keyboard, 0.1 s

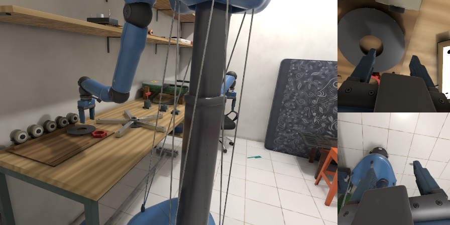R 428 355 1364, 0 100 0, 100 0 -3, 76. L -475 412 1154, -1 100 0, 36 1 93, 70. Base. Camera 483, 1 29 96, 100 -5 0

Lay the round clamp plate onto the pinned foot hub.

L> f8 s1
